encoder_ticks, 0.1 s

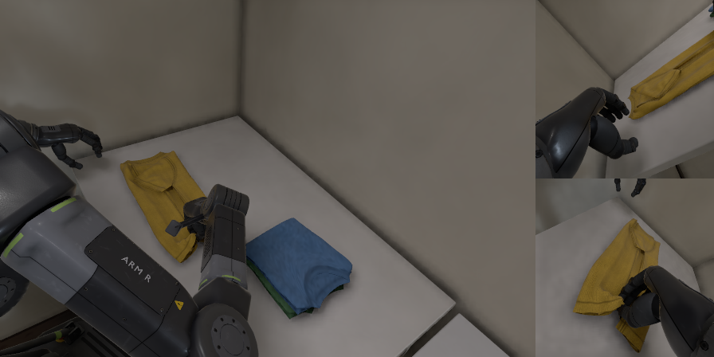R joints 8 56 -33 112 75 -51 -42, 336 -214 18, 2 5 -100, 38 92 5, 1, tips 15 41 122, 21 57 125, 4 57 125, -12 54 122, -28 56 109. L joints -26 20 -5 134 21 -45 -5, 331 170 74, 36 -15 -92, -86 34 -39, 42, tips 15 -18 124, 21 -75 126, 4 -76 125, -12 -76 122, -28 -78 110. Torso joints 340. Base. Camera -78 -619 682, 68 37 -64, 54 -84 8
2143,2684,1675,3317,2904,1464,1575,1,15,41,122,21,57,125,4,57,125,-12,54,122,-28,56,109,1752,2279,1991,3577,2283,1541,1994,42,15,-18,124,21,-75,126,4,-76,125,-12,-76,122,-28,-78,110,340,0,0,2048

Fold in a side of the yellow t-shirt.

2139,2686,1676,3315,2907,1468,1570,1,15,39,123,21,57,125,4,58,125,-12,57,122,-28,59,109,1753,2279,1991,3577,2283,1541,1994,43,15,-18,124,21,-76,126,4,-76,125,-13,-76,122,-28,-78,110,340,0,0,2048
